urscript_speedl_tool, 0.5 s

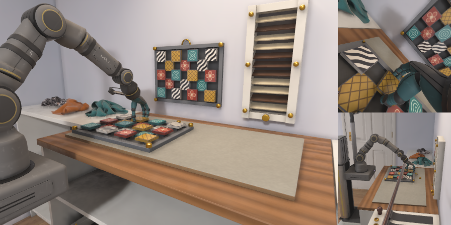R -131 228 959, 0 100 0, 55 0 84, 55, tips 13 4 104, 18 71 105, 3 72 105. Base. Camera 270, 0 21 98, 100 1 0

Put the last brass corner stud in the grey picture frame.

speedl(in_tool([-0.069, 0.055, -0.051, 0.00, 0.00, 0.00]), a=5)
rq_move(129)
set_thumb([-0.003, 0.019, 0.000])
set_index([0.000, -0.019, 0.000])
set_middle([0.000, -0.019, 0.000])
set_base([0.000, 0.000, 0.000])
